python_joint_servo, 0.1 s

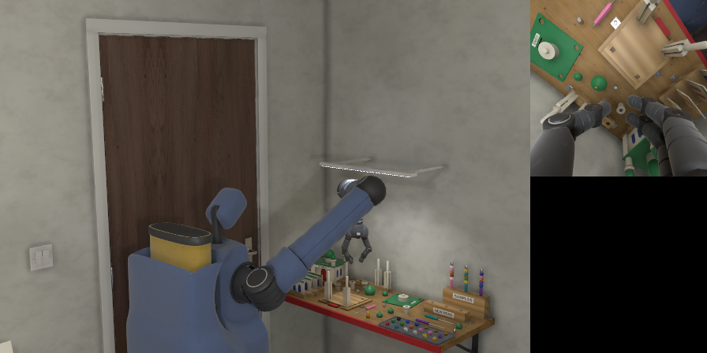R joints 128 19 -122 88 -67 34 28, 862 -63 177, 9 7 -99, -64 77 0, 24, tips 0 -24 176, 15 23 178, -15 22 178. Torso joints 462. Base. Camera -1581 -1869 1049, 71 69 -16, 70 -72 -1
arm.servo_j([2.242, 0.330, -2.130, 1.528, -1.170, 0.585, 0.489])
arm.gripper.move(0.024)
arm.move_thumb(0.000, -0.024, 0.176)
arm.move_index(0.015, 0.023, 0.178)
arm.move_middle(-0.015, 0.022, 0.178)
torso.move(0.462)
base.move(0.000, 0.000, 0.000)

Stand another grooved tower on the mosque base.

arm.servo_j([2.198, 0.289, -2.134, 1.398, -1.212, 0.564, 0.655])
arm.move_thumb(0.000, -0.023, 0.176)
